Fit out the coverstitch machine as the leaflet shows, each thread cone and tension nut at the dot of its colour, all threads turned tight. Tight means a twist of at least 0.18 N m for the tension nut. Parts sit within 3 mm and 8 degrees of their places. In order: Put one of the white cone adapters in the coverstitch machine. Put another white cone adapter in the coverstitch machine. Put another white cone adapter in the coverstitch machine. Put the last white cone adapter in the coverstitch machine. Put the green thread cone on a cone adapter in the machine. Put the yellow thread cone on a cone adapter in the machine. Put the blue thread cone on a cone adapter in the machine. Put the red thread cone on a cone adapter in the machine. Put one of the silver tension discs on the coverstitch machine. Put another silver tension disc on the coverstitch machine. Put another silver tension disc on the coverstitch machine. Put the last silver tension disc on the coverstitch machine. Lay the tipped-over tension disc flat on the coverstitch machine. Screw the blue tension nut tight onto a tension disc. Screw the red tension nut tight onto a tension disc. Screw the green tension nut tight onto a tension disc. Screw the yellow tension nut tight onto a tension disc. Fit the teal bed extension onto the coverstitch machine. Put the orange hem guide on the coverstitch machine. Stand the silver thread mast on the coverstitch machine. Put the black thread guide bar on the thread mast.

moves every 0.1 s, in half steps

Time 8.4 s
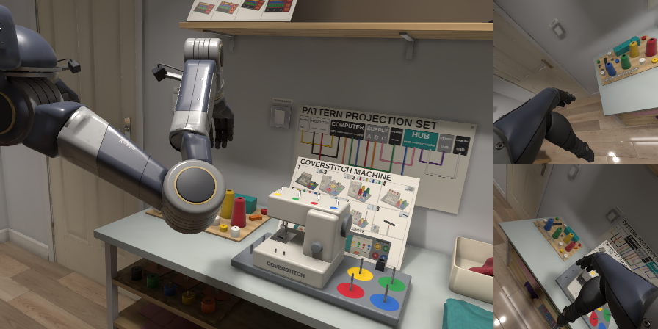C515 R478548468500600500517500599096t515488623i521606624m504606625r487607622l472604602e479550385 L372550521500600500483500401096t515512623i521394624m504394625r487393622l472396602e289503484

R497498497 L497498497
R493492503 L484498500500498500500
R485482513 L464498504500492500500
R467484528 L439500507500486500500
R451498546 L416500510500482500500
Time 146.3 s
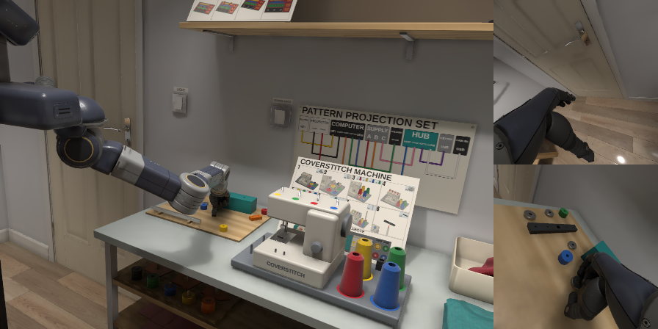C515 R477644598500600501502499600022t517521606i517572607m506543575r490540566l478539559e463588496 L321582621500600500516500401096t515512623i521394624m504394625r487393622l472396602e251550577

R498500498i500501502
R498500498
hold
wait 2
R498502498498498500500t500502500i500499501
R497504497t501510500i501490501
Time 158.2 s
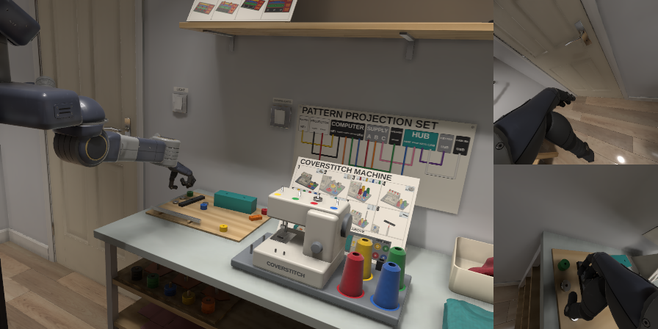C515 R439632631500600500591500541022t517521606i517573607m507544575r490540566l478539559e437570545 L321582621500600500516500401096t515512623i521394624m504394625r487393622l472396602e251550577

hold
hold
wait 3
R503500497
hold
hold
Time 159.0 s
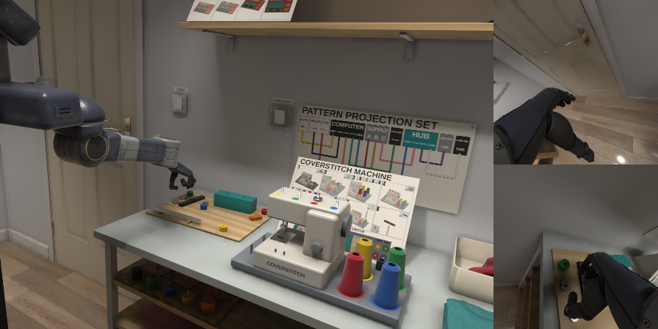C515 R439633631500600500591500541022t517521606i517573607m507544575r490540566l478539559e437571544 L321582621500600500516500401096t515512623i521394624m504394625r487393622l472396602e251550577

hold
R503514497
R502530498500502500500
R500536498
R500534498500500500500
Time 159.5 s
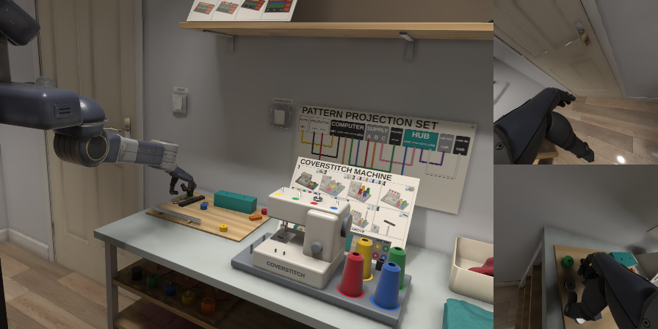C515 R440639631500600500592500540022t517521606i517573607m507544575r490540566l478539559e436573545 L321582621500600500516500401096t515512623i521394624m504394625r487393622l472396602e251550577

R501532496
R500524498
R500514498
hold
hold
Rt500504500i500496500
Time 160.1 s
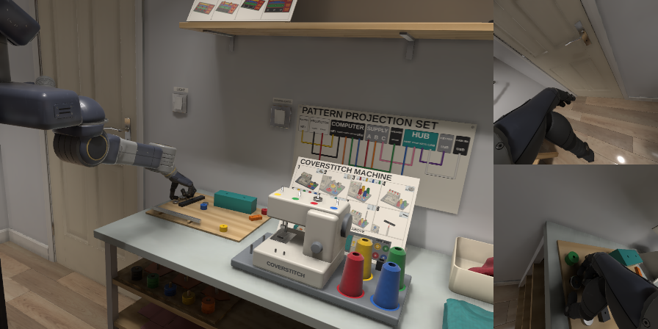C515 R440644631500600500592500540022t517521606i517572607m507544575r490540566l478539559e434576545 L321582621500600500516500401096t515512623i521394624m504394625r487393622l472396602e251550577

Rt500512500i501489501
Ri501489501
Ri501496500
Rt500498500
Rt501497498i501497498m500500498r500500499l501500499
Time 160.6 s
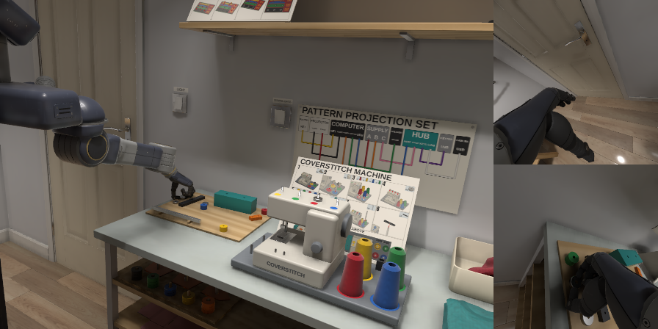C515 R440644631500600500592500540011t517530607i518566608m507544575r490540566l478539559e434576545 L321582621500600500516500401096t515512623i521394624m504394625r487393622l472396602e251550577

Rt501498498i501495498m500500497r500500497l501501497
hold
Rt500504499i500496499m500500497r500500497
Rm500500497r500500497l500500498
Rt500504499m500500497l500500498
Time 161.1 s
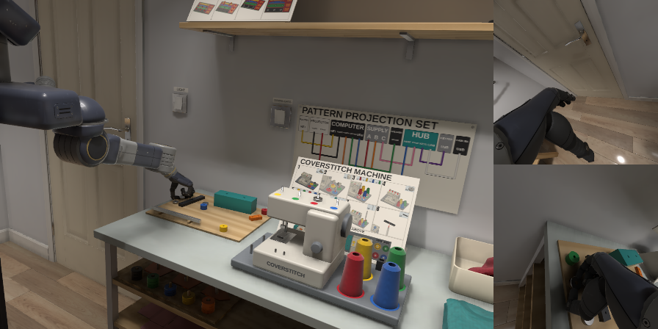C515 R440644631500600500592500540011t517528606i518563607m507544570r490540562l479540556e434576545 L321582621500600500516500401096t515512623i521394624m504394625r487393622l472396602e251550577

R501498496i500495499m500500497r500500497l500500498
R503490495t500502499i501495499m500500497r500501497l501501498
R506482493500498500500m500500497l501501498
R508474490
R513472480500496500500m500500497r500501498l500500498
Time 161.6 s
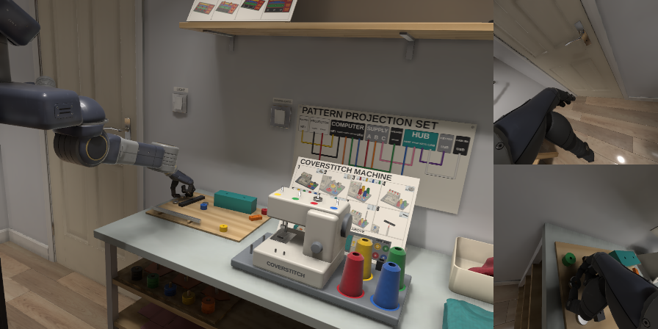C515 R440642631500600500591500541011t517529606i518564608m507544566r490541559l479541553e437575543 L321582621500600500516500401096t515512623i521394624m504394625r487393622l472396602e251550577

R525466462500494500500e552482467
R541458446500490500500
R554456430500488500500m500501499r499501499l500501499
R560458421500486502500
R561460417500484502500e571484409
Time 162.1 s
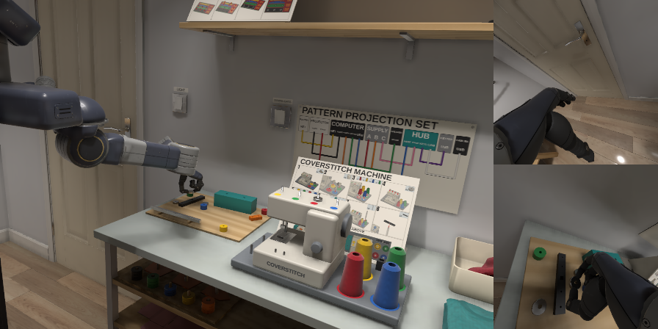C515 R453630615500600500587500550011t517529606i518564608m507545563r490542556l478542551e456571527 L321582621500600500516500401096t515512623i521394624m504394625r487393622l472396602e251550577

R559462419500482500500e562480405
R559464419498480500500e553482401
R561460419498478500500e543484399
R561460419500478502500e533484397
R561458419500480502500e523484395
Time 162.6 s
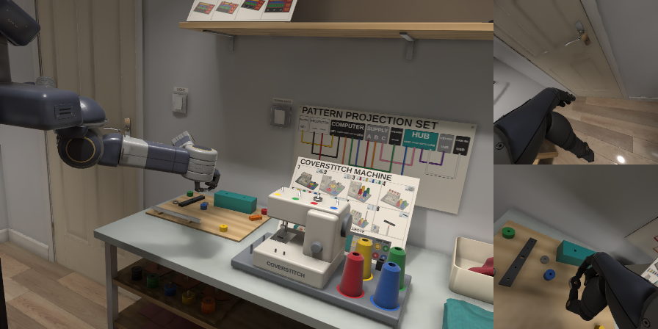C515 R470619593500600500575500566011t517529606i518564608m507545563r490542556l478542551e470566498 L322582621500600500516500401096t515512623i521394624m504394625r487393622l472396602e251550577

R559458419500478500500e514482399
R559458421500476500500e507480403
R560458421500478500500e498486405
R559458421500478500500e491488410
R559458419500476500500e487490421
